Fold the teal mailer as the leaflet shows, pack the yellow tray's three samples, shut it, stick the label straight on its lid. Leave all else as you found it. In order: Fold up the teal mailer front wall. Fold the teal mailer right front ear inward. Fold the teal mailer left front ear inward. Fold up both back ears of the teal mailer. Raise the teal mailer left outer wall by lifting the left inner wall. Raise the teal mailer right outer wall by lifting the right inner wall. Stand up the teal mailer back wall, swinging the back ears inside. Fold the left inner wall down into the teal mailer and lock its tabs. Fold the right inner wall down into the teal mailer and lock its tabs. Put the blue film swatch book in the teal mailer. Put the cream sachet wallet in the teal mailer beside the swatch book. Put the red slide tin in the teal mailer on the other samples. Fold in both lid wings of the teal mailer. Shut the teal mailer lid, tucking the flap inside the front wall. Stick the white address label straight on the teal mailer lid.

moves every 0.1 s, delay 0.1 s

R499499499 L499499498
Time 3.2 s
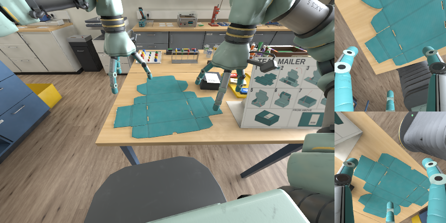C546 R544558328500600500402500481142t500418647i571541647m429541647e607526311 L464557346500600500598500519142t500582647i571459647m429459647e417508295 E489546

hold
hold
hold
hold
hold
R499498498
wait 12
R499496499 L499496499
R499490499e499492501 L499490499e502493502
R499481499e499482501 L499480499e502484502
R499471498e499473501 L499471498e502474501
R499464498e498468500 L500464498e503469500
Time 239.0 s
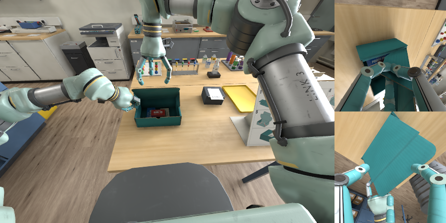C546 R487563357494599492524494403099t500442647i550529647m450529646e546511318 L460596353523581553443467575000t500506645i506499645m492493646e383555293 E494546

R501515496 Lt500501500i501500500m499500500
R501511498 Lt500502500i502499500m498499500
L501500498t500503500i502499500m498498500
L501495493500502500500t500504500i503499500m497498500
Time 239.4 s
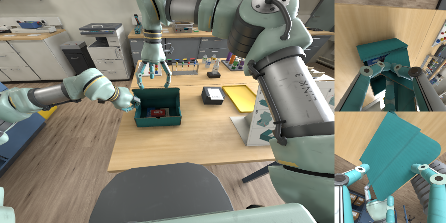C546 R487567356494599492522494403100t500442647i550529647m450531646e548513319 L460597353523582553444467576004t500508646i509497645m490492647e383555293 E494546

L500489486500503500500t500512500i508494500m492496499
Rm501497501 L499483481500503500500t500514501i508493501m493497500
Rm501496501 L496481479500503500500t500508501m495499500
L489483481
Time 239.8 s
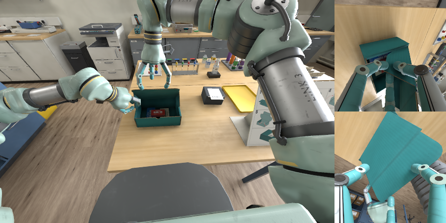C546 R486567356493599492522493403101t500442647i550529647m449532646e548513319 L460594349524582552446467577023t500521646i516492646m483489646e381553291 E494546

Rm501495501 L479486483t500499500
L470490487i501499500
R501501499m501495501 L465491490t500503500i504497500m496498500
R501503496502500499500m502494500 L469495499498499502500t500512500i511493500m489494500
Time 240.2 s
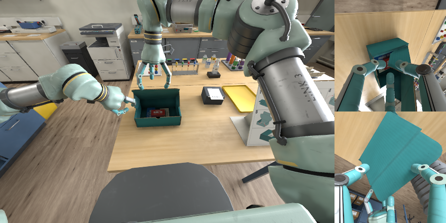C546 R486567356493599492522493403101t500442647i550529647m449531647e548513319 L453590345525582552447467578026t500521647i518490646m482490647e374552283 E494546

R501505493503500498500 L475499508496498504500t500520500i518490500m482490500
R502507490m501494500 L482502515494497506500t500524500i522487500m478487500
R502507490504500498500 L485504518493496506500t500526500i524486500m476486500
R502508490m501494500 L486504519494496506500t500522500i520488500m480488500
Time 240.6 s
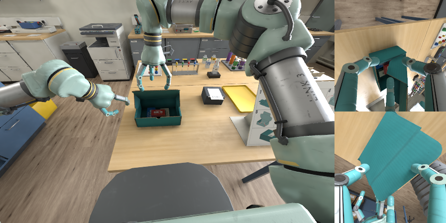C546 R487569354494600494523495403100t500442647i550529647m450530646e550513319 L445590347521585549446468578072t500545647i538478647m462478647e374551282 E494546

R502507489504500498500 L486503520494496506500
R502508489504500498500 L490503522494496507500
R501508488504500498500i501501500 L494502523494496507500
R502511487504500498500 L499502525494496507500e522489524
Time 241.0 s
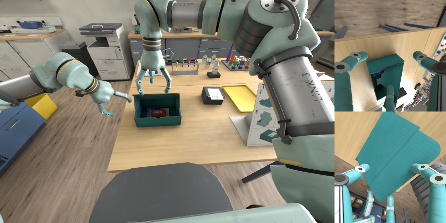C546 R487571351496600497523498403100t500442647i550528647m450528646e552512319 L440592353513589543445470578109t500563647i554469647m446469647e378548287 E494546

R502514486504501498500m501496501 L500502526494496506500e524488524
R502518484504501498500e503502501 L500502526494496506500
R502521483504501498500 L500502525494496506500
R502522482504500498500m502497501 L500501525494496506500
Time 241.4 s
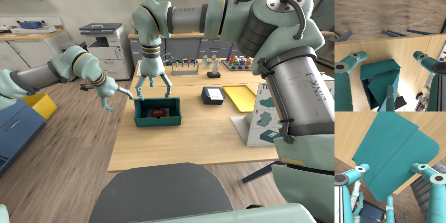C546 R487575346497600501523501403100t500442647i550529647m449527647e554512319 L439593361506593537444472578109t500563647i554469647m446469647e385544293 E494546

R502522482504500498500 L501502525494496506500
R502523483505500498500 L505502525494496507500
R502524484505501498500m503498500 L509503524494496507500
R502524485505501498500m503499500 L514502522494496507500
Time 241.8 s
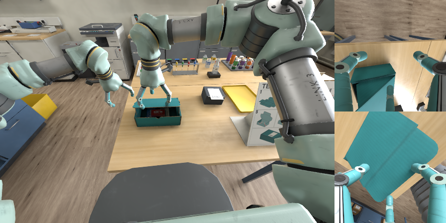C546 R487582341499600505523505403100t500442647i550529647m449527647e555514320 L439594369498595531442474577109t500563647i554469647m446469647e394541301 E494546

R502525486505501499500 L516502521494496506500
R502525487505500499500m502500500 L517502520494496506500
R502526488505500499500 L517503521494496506500
R502526489506500498500m502501500 L518503519494496507500
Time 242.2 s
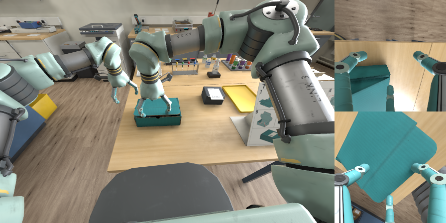C546 R487590337501599511523510403099t500442647i550529647m450527647e555517321 L444595376490597524440475576109t500563647i554469647m446469647e407539308 E494546

R502526490506501498500 L519503516494496507500
R501527491506501499500 L522502511494496506500
R501525492506501499500m501500500 L525501507494496506500
R501519494 L527501504494496506500
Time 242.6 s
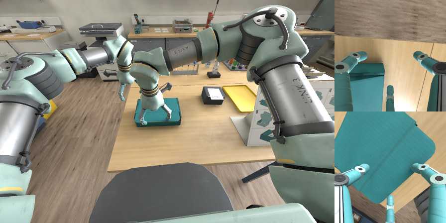C546 R488599334503599517522516404099t500442647i551529647m451529647e553520322 L449597381483597516439477576109t500563647i554469647m446469647e422538313 E494546

Ri499500500m500501500 L528501503494496506500
Rm499500500 L527501503494496507500
Ri499501500 L526502503495496506500
Rm499500500 L521508500496497505500
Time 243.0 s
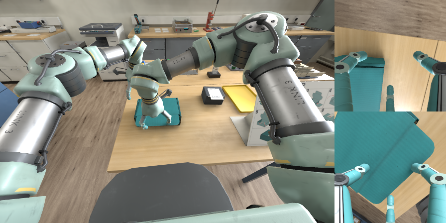C546 R488603334503598520522518404099t500442647i550528647m451529647e552521322 L457597383475597508437478574109t500563647i554469647m446469647e438539317 E494546

L515515496
L509521494
L506522493
Ri501502500 L504516495
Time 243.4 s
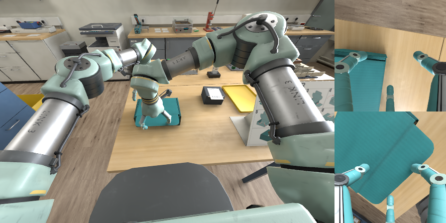C546 R487603334503598520522518404099t500442647i550528647m450529647e552521322 L462602382472596505436478574109t500563647i554469647m446469647e443542318 E494546

hold
L501502497
hold
hold
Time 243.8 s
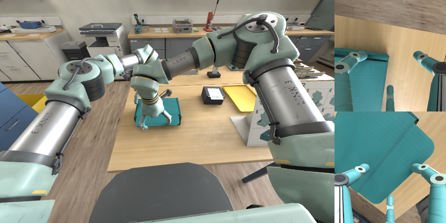C546 R488603334503598519522518404099t500442647i550529647m450529647e552521322 L463606382472596505436477574109t500563647i554469647m446469647e443544318 E494546

hold
hold
R500499499
R499499499 L501498498
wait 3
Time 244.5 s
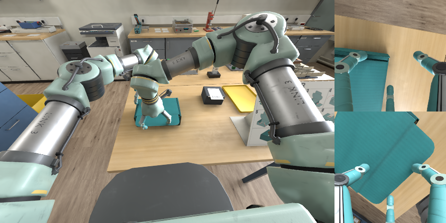C546 R487603334503598520522518404100t500442647i551530647m450529647e551521322 L463605382472596505436478574109t500563647i554469647m446469647e443544318 E494546

Ri499500500 L500499498
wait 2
L500501497500501500500
R500501499501500500500 L501503496
R499507501504501500500 L501505496
R498515502508502499500i499499500 L501505497500501500500
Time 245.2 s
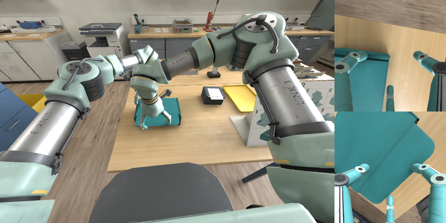C546 R487603334503598520522519404100t500442647i551530646m450529647e551521322 L463606381472596505437478574109t500563647i554469647m446469647e442544318 E494546

R498520503513502499500
R498520502516502499500
R499518502519502499500i499499500 L499500498
R500517501521502500500m499498500
